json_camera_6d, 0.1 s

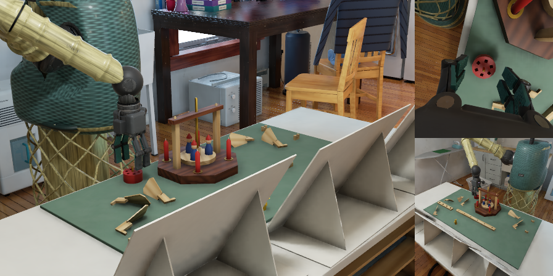R -216 63 1693, 1 94 34, 77 21 -61, 73. Base. Camera 702, -2 -94 -34
{"arm": {"position": [-0.216, 0.063, 1.693], "rotation": [0.642, -0.271, 0.717, 0.766, 0.214, -0.606], "gripper": 0.073}, "base": [0.000, 0.000, 0.000]}

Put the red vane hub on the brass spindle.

{"arm": {"position": [-0.215, 0.071, 1.695], "rotation": [0.636, -0.273, 0.722, 0.772, 0.211, -0.599], "gripper": 0.073}, "base": [0.000, 0.000, 0.000]}
